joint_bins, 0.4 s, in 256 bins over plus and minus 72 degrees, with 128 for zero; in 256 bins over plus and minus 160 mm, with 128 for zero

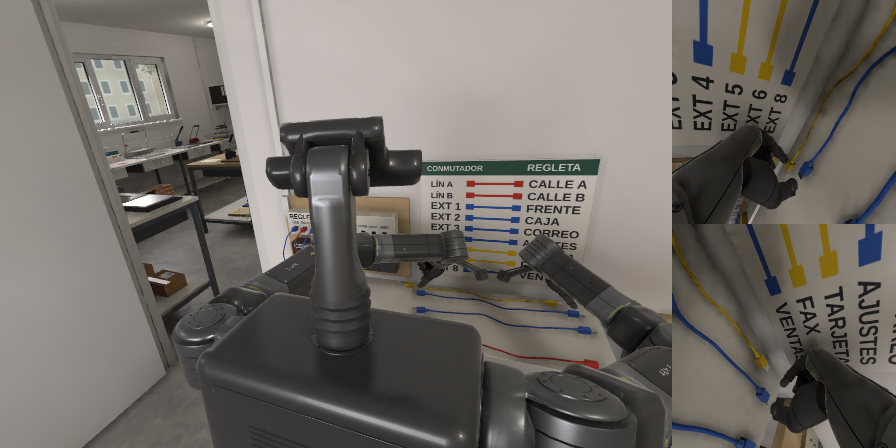R joints 73 38 -63 78 26 -82 23, 652 -350 898, 0 -54 -84, 100 0 0, 13, tips 15 27 124, 15 67 125, 7 44 74, -10 41 66, -21 39 60. L joints 95 -5 -101 53 48 -85 50, 649 24 900, 2 55 -84, -100 3 0, 13, tips 15 -27 124, 15 -67 125, 6 -44 74, -10 -40 66, -21 -39 60. Torso joints 245. Base. Camera -254 -143 1456, 84 40 -36, 40 -91 -10

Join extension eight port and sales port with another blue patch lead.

128 128 128 127 128 128 128 35 128 128 128 128 128 128 128 128 128 128 128 128 128 128 128 127 127 129 126 127 128 126 35 128 128 128 128 128 128 128 128 128 128 128 128 128 128 128 128 128 128 128
